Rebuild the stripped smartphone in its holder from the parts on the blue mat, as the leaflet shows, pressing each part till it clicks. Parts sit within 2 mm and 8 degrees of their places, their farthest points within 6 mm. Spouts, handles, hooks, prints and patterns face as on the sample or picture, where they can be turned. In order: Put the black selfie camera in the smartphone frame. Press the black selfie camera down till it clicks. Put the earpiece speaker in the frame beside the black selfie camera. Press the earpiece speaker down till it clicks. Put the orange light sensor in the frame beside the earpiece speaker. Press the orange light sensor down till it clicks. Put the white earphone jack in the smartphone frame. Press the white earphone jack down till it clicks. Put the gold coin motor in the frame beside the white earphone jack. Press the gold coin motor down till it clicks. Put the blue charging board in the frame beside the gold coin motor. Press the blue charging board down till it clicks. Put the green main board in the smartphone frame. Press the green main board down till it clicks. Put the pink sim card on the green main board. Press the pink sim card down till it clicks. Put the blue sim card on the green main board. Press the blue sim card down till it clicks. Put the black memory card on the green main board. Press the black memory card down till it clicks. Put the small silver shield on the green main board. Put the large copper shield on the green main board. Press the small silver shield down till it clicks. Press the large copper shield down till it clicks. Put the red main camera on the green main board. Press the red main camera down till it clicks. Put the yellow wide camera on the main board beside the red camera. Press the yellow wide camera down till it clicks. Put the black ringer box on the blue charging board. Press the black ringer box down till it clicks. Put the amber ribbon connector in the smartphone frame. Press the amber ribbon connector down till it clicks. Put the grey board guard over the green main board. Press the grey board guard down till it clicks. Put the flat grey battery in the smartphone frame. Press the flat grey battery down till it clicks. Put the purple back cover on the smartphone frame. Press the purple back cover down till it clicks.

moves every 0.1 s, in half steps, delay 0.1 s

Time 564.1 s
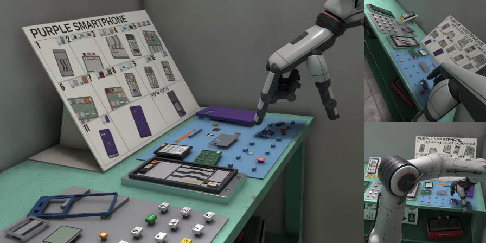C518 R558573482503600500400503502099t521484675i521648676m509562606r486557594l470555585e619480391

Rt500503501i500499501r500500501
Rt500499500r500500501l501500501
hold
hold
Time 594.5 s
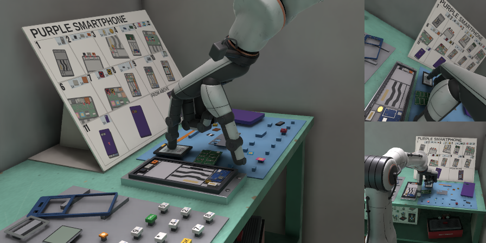C518 R506577448503600498425503566100t521484675i522648676m509561606r486557594l470556585e614478377

Ri499498501
Ri499500500
hold
hold
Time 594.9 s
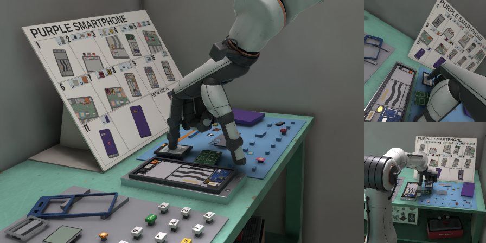C518 R506577448502600498425503566099t521484675i521648676m509561606r486557594l470556585e614478377

hold
R501502499
Ri500501499
hold
Ri501500500
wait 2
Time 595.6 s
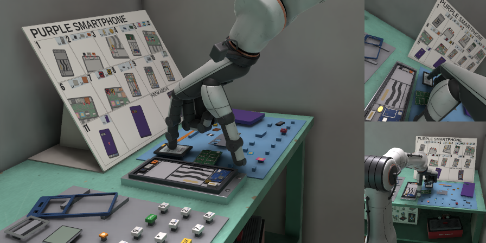C518 R506577448502600498425503566100t521484675i521649676m509561606r486557594l470556585e614478377

Ri501498500
hold
R500500503i501495501
R497500506
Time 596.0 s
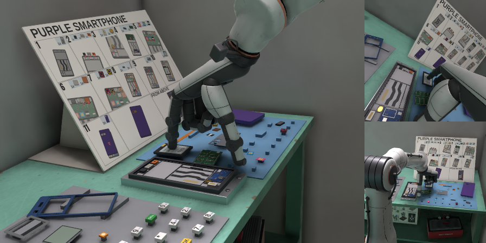C518 R506577448502600498425503566099t521484675i522648675m509561606r486557594l470556585e614478377

R493500510i500493502
R491502514i500493502
R491502514i500493502
R494504511i500493502
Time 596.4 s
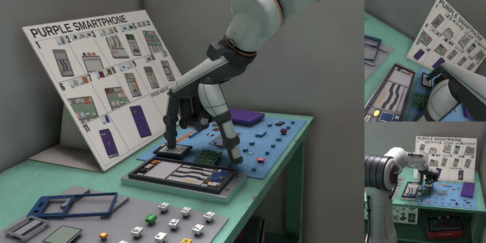C518 R504577450502600498425503566096t521484675i522642677m509561606r486557594l470556585e612478378

R497504508i500494502
R501500504i500495501
R501494501
R501484501
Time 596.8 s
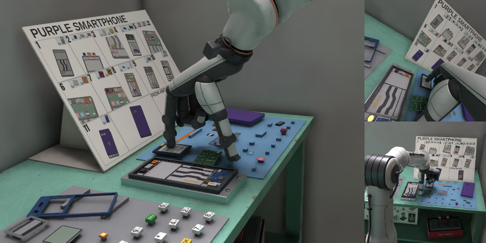C518 R503576451502600498425502566093t521484675i522636679m509561606r486557594l470556585e611479379

R500478500i499504499
R501480499i499513497
R503488500i499514497
R501494501i500510498
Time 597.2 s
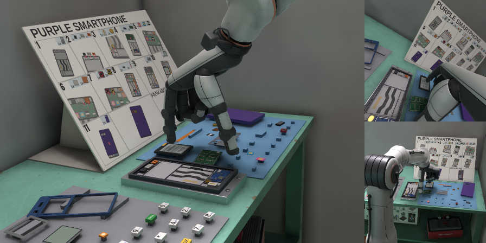C518 R503573451503600498425503566096t521484675i521642678m509561606r486557594l470556585e612479379

hold
R501498499
Rt500504501i500496501
hold
hold
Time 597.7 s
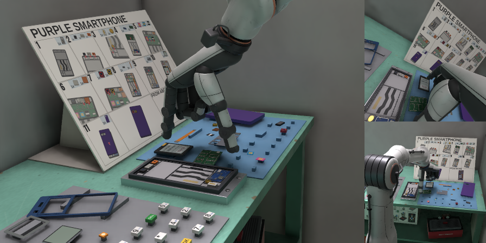C518 R503572451503600498425504566096t521486675i522646677m509561606r486557594l470556585e612479379

Rt500501501
hold
hold
hold
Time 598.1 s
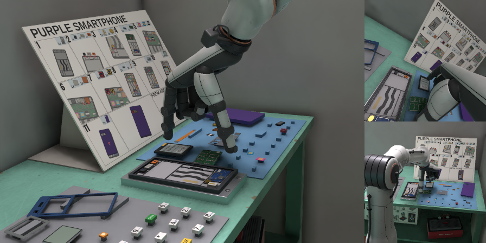C518 R503572451503600498425504566094t521488676i522644677m509561606r486557594l470556585e612479379

R503496500t500506501i500493501
R504494499501498501500t500511501i500487501
R506496497500496503500t500512500i500487500
R507500496499494501500t500509500i500489500
R507500499497494503500t500509499i500489500
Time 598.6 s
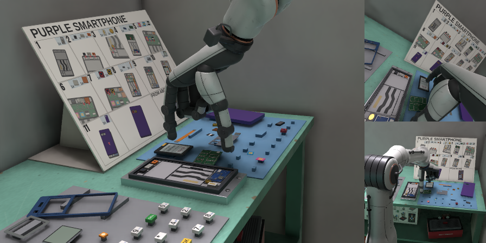C518 R504572451502600498423503564075t522500677i522630678m509561606r486557594l470556585e613478378

R506498497497494503500t500510500i500488500
R507498496497494503500t500510500i500489500
R507500496498494504500t500511500i500489494
R507500496498494504500t500510500i500488487
